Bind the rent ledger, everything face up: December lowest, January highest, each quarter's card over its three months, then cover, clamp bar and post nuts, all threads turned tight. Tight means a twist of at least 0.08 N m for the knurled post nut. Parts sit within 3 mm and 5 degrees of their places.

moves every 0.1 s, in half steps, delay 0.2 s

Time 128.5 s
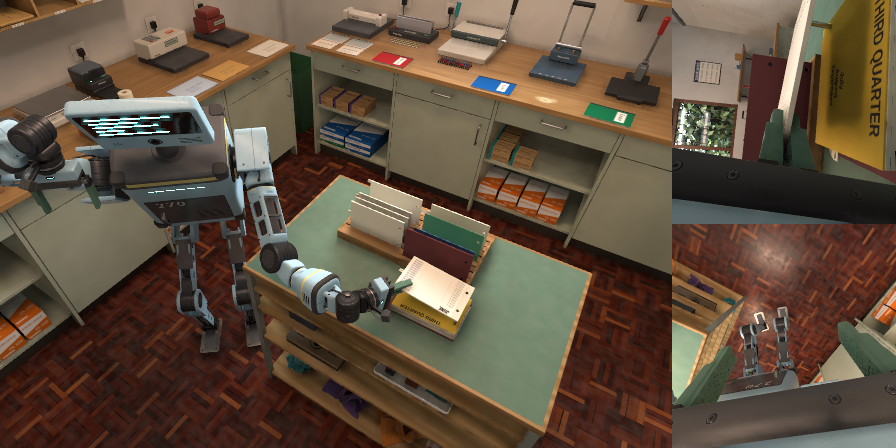C543 R337683462500600501401500484110e272665481 L561760464588510547488599502004e457762492

L506510498499502498500
L504516499
L502522499
L500526500e502500499
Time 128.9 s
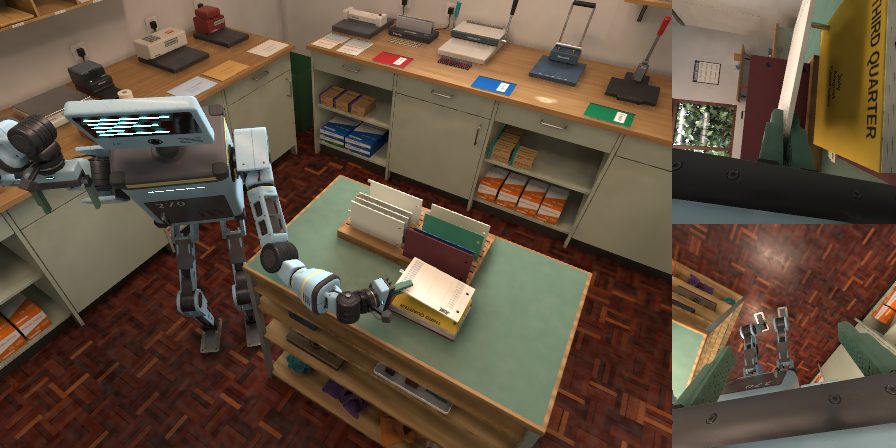C543 R337683462500600501401500484110e272665481 L561761464588510546488599501004e458762493

L500532500e503502501
L499536498500500500500
L500536500501500502520
L500522500
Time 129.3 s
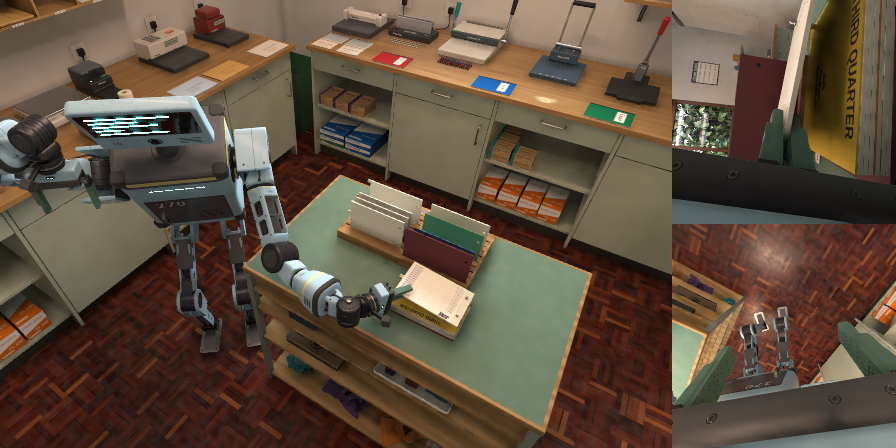C543 R337683462500600501401500484110e272665481 L561767464588510546488599501004e458762493

hold
hold
L500500500
hold
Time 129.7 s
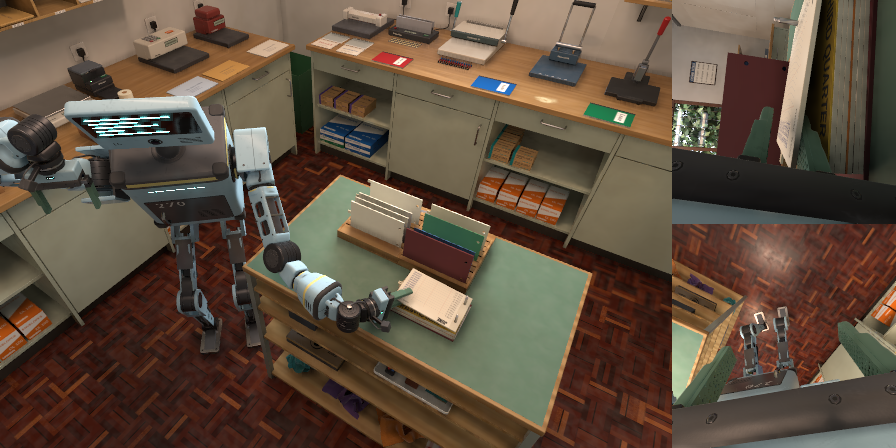C543 R337683462500600501401500484110e272665481 L561772464588510546488599502024e460763494

hold
hold
hold
hold
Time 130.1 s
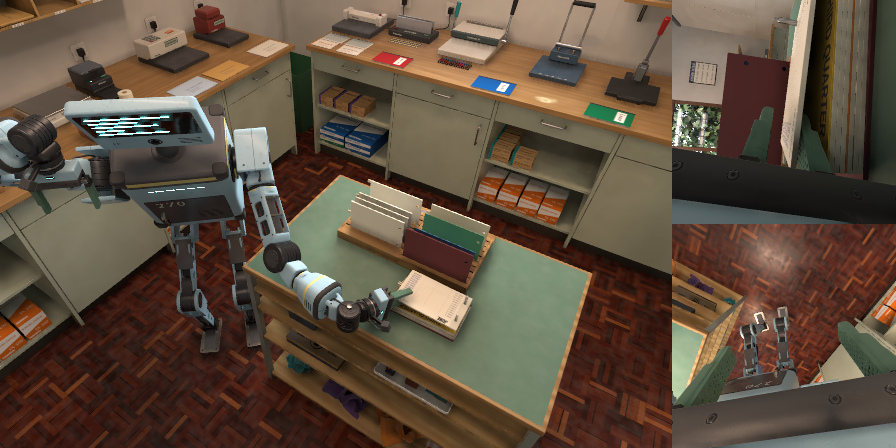C543 R337683462500600501401500484110e272665481 L561772464588510546488599502024e460763494

hold
L468500484
L436500467
L419500456
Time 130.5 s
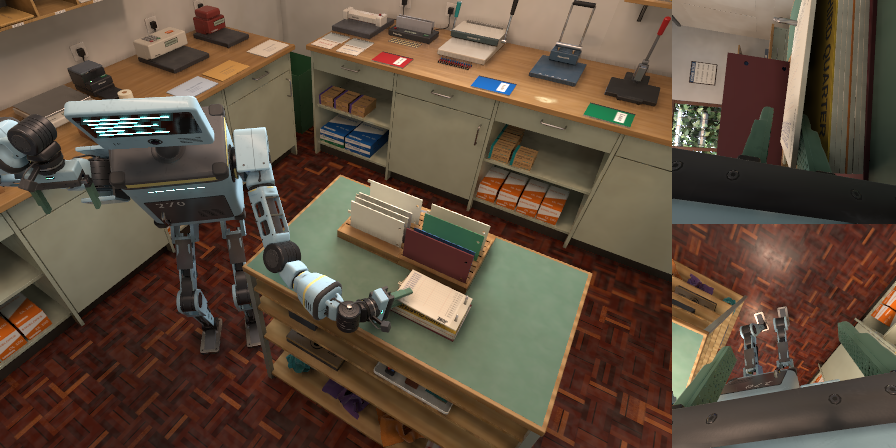C543 R337683462500600501401500484110e272665481 L561772464588510546488599502024e460763494

L420492460498500501500
L444468476489498504500
L471440496480498510500e454478475
L489418511473498514500
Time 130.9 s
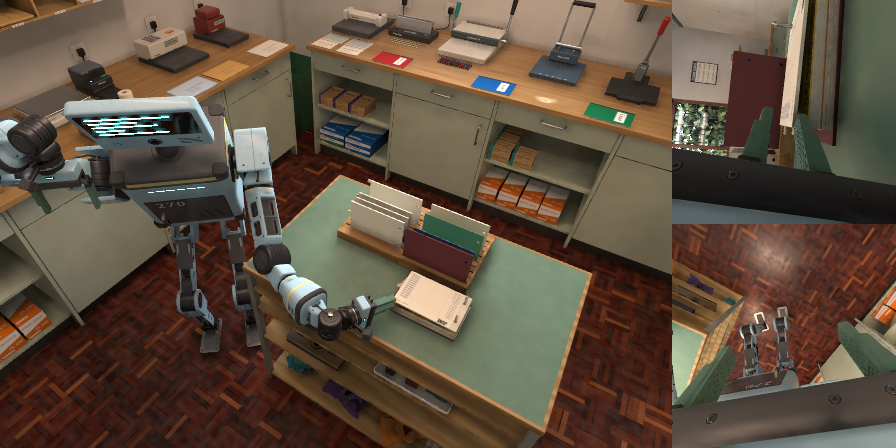C543 R337683462500600501401500484110e272665481 L548772457588511546487599502024e450763492

L493410520470496518489
L493408533468494517500
L492414546468492517500
L487426563467488515500
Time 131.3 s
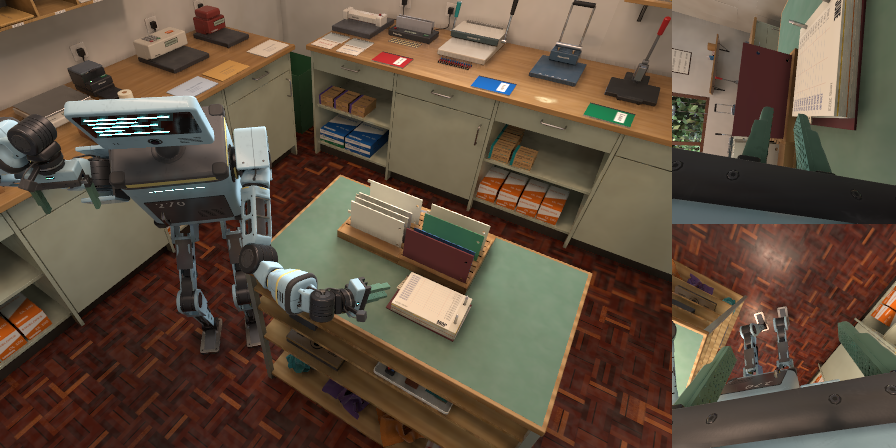C543 R337683462500600501401500484110e272665481 L541756457585528544477596482022e441757486

L486432576469484514500
L485440583471482513500e485452478
L485442585470484511500
L482448588470486511500
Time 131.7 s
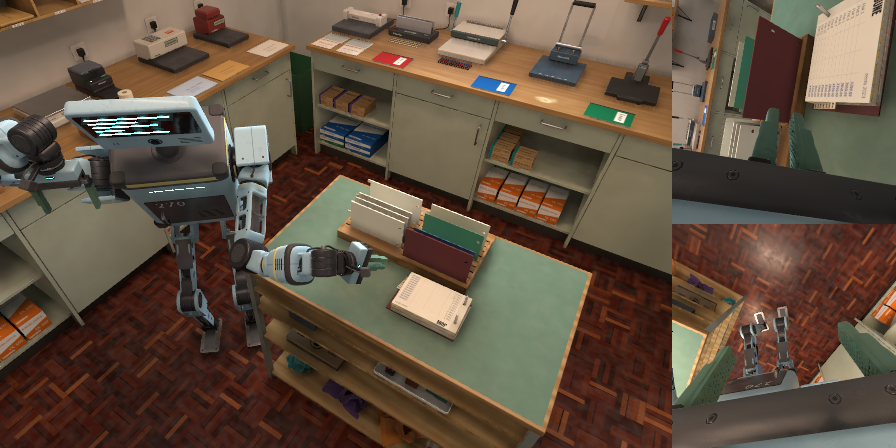C543 R337683462500600501401500484110e272665481 L539739470577548541469585458013e436747481

L484452592469488514500
L483462594468490517500
L483470596468496517500
L483480596469502514500
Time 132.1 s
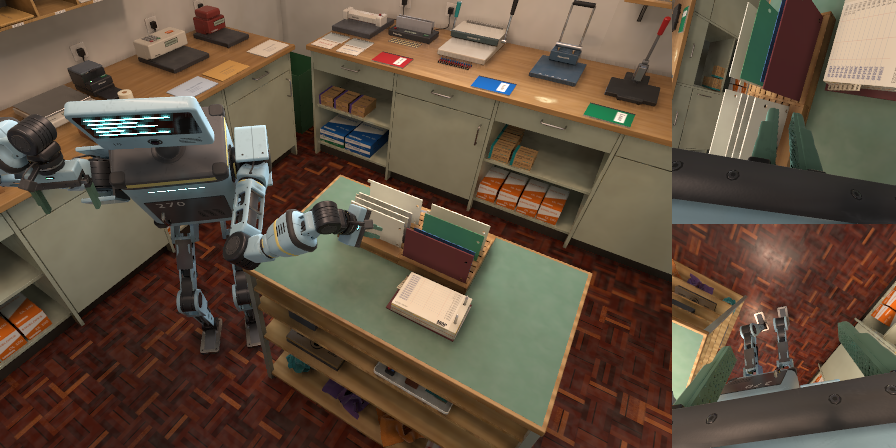C543 R337683462500600501401500484110e272665481 L535727489568565535467569436013e435736476

L482490599469506514500
L483498596469508514500e541416495
L484508594469512514500e556410502
L482518588469512514500
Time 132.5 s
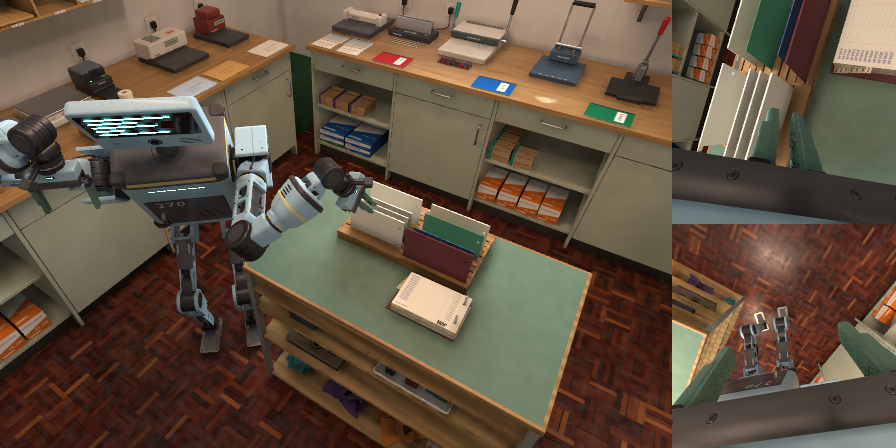C543 R337683462500600501401500484110e272665481 L532722511560578517460547422013e441721474

L483528586470512516500
L485544579468508517500
L486556570470506516500
L488552552475502514500
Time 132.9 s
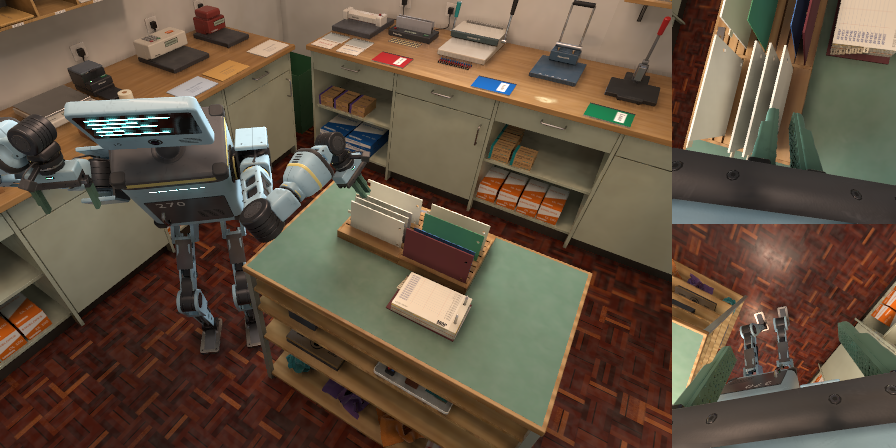C543 R337683462500600501401500484110e272665481 L528726530551585492449523417013e456702476

L491542533483500511500
L495524515491500505500
hold
L498500501
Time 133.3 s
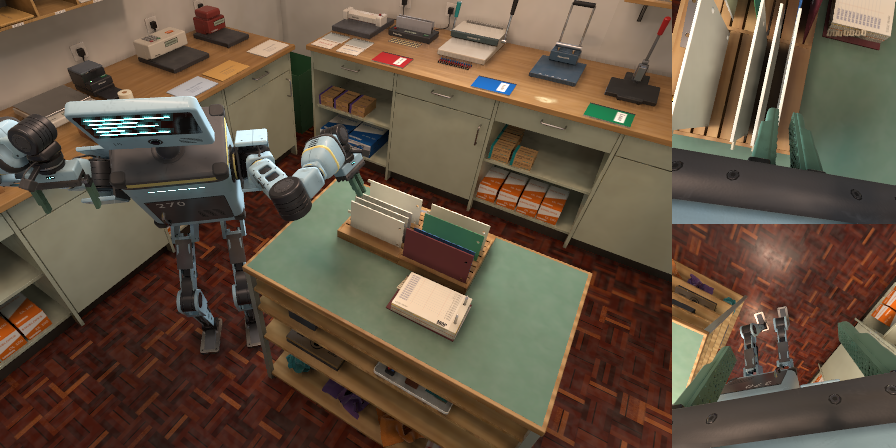C543 R337683462500600501401500484110e272665481 L526737542542587474445501416013e474692485

hold
L501504502
L501526502
L501554502
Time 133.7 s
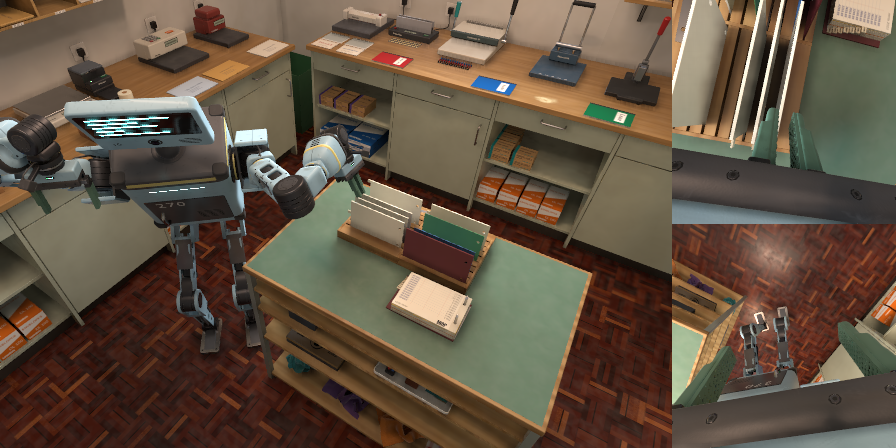C543 R337683462500600501401500484110e272665481 L525738542542587473445500416013e475692485

L501574502
L500580500
L500568500
L498548501
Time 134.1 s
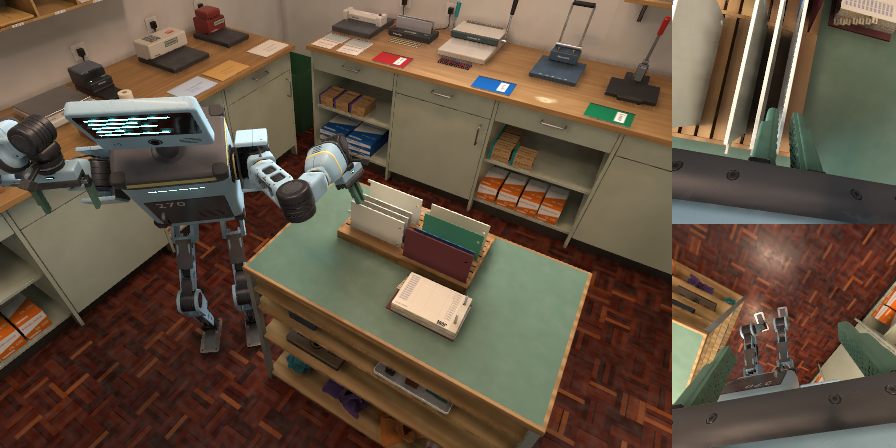C543 R337683462500600501401500484110e272665481 L525748543542587473445500416013e477697485

L498526501
hold
hold
L500498500500500500487
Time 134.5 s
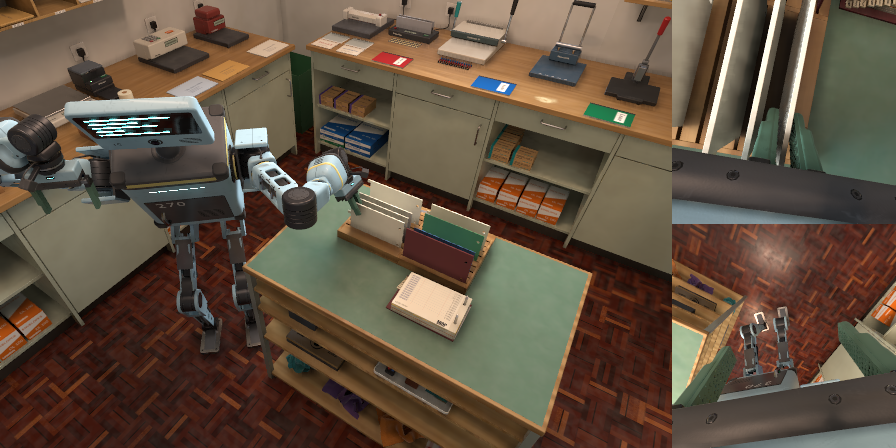C543 R337683462500600501401500484110e272665481 L525759543542587473445500416013e478702485

hold
hold
hold
hold
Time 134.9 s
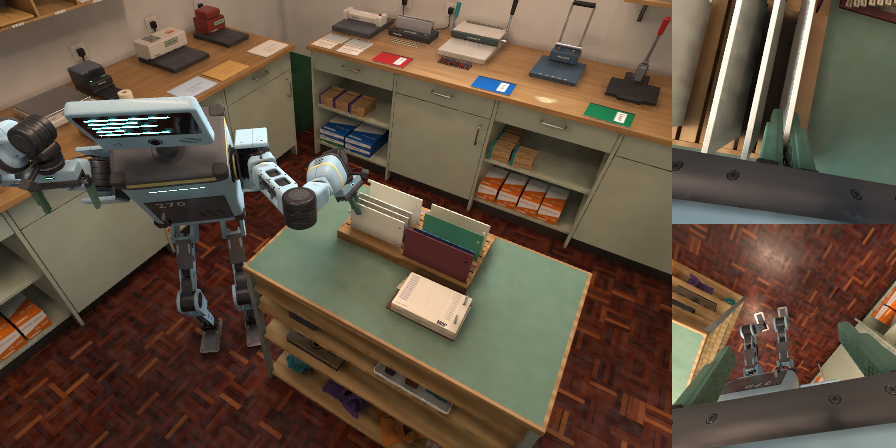C543 R337683462500600501401500484110e272665481 L525759543542587473445500416004e478702485

hold
L500466500
L500430500
L500408500
L502402499
L502400499e477428507
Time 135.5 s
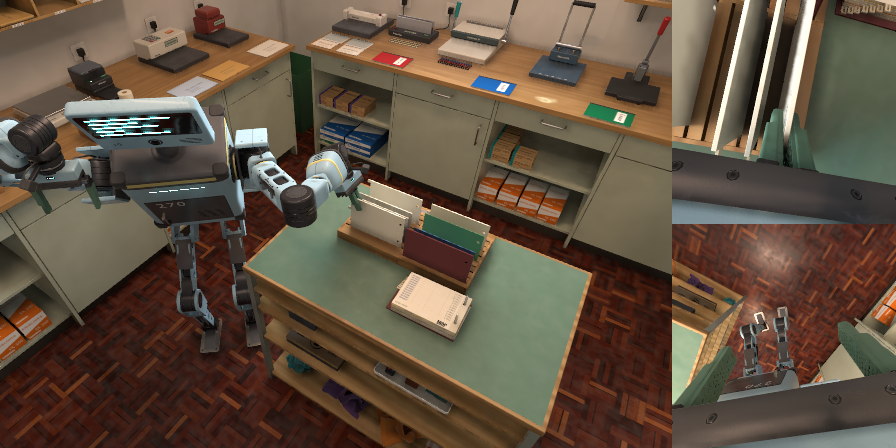C543 R338683462500600501401500484110e272665481 L525752543541587473445500416004e477699485

L500402500e471414513
L500412500e476438511
L500428500e484462508
L502458499
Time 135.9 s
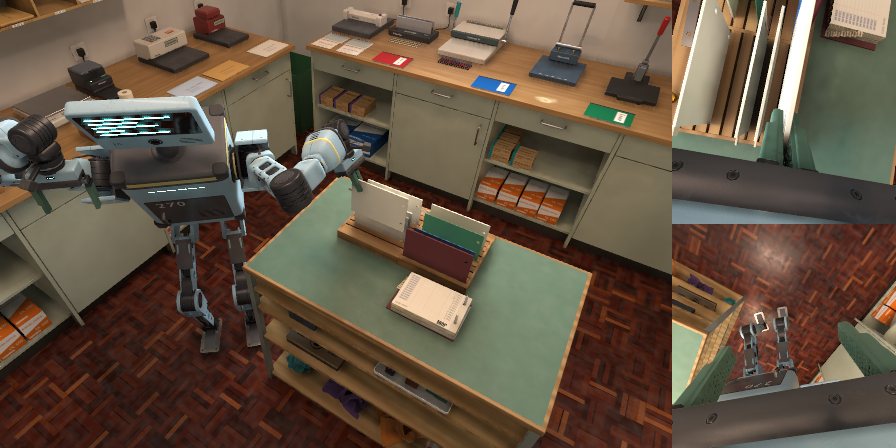C543 R338683462500600501401500484110e272665481 L525730543542587473445500416004e473685487

L502486499
hold
L500500500
L500498496502500499500
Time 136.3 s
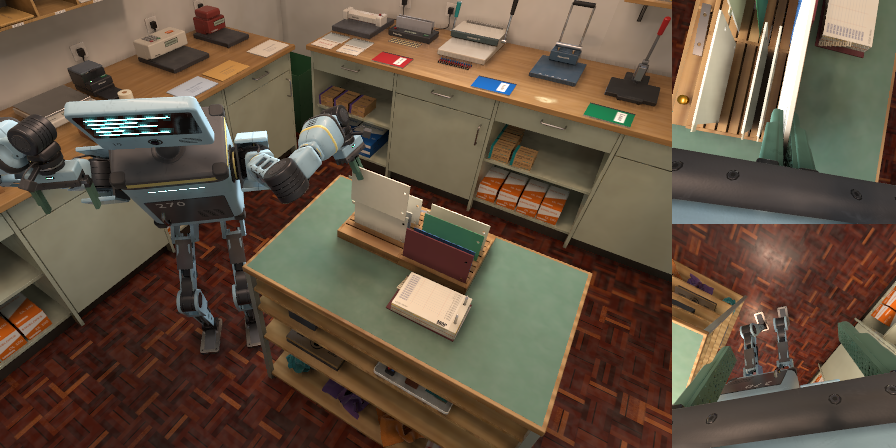C543 R337683462500600501401500484110e272665481 L525720543542587473445500416004e471680488

L512494474510500494500
L526490450518502487500
L531488430526504484500
L535486423527506481500
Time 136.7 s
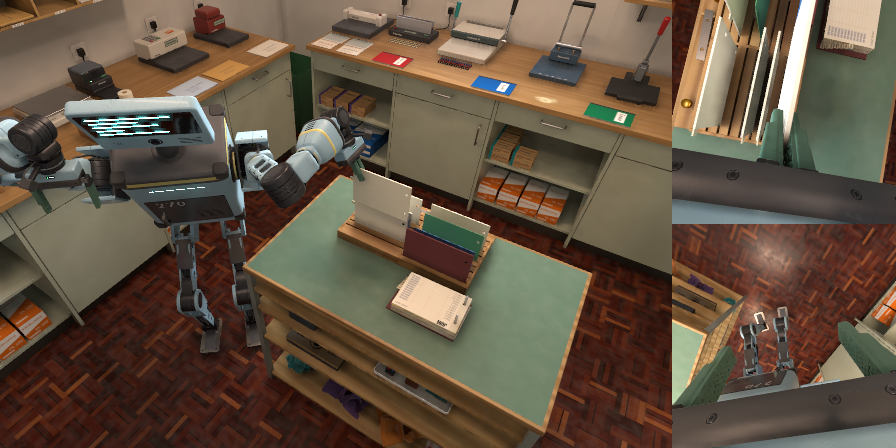C543 R337683462500600501401500484110e272665481 L527720539544587477445506416004e468682486

L538488419529506480500
L538494421529504480500
L537502422529502480500
L537508422531502480500
